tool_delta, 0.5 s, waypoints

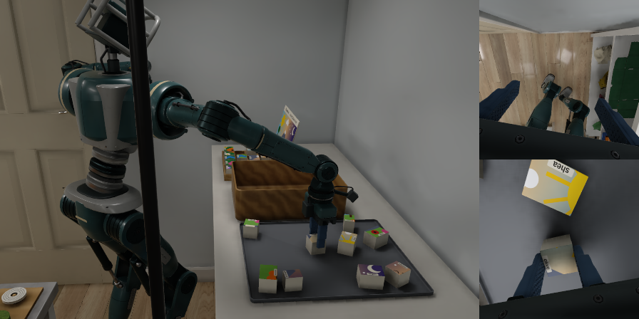R 221 588 941, 0 100 0, 21 0 -98, 41. L -414 439 1728, 0 100 -1, 98 0 -19, 110. Base. Camera 630, 0 35 94, 100 -1 0

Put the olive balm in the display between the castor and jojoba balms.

R499492452500500498497 L500500500500500501500 B500500500
